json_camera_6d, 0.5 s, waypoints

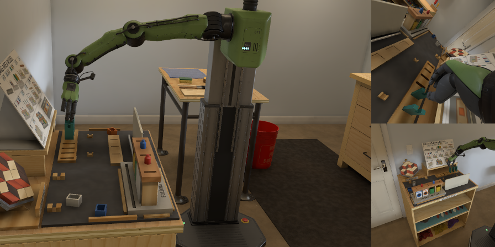R -475 -29 1662, -24 92 30, 21 35 -91, 18, tips 15 30 124, 23 64 126, 6 64 125, -10 40 66. Base. Camera 701, 8 -94 -34
{"arm": {"position": [-0.475, -0.029, 1.662], "rotation": [0.947, 0.159, 0.279, 0.210, 0.351, -0.913], "gripper": 0.018, "thumb": [0.015, 0.030, 0.124], "index": [0.023, 0.064, 0.126], "middle": [0.006, 0.064, 0.125], "ring": [-0.010, 0.040, 0.066]}, "base": [0.000, 0.000, 0.000]}

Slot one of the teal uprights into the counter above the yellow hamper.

{"arm": {"position": [-0.479, 0.020, 1.680], "rotation": [0.947, 0.159, 0.279, 0.210, 0.351, -0.912], "gripper": 0.018, "thumb": [0.015, 0.031, 0.125], "index": [0.023, 0.064, 0.126], "middle": [0.006, 0.064, 0.125], "ring": [-0.010, 0.040, 0.066]}, "base": [0.000, 0.000, 0.000]}
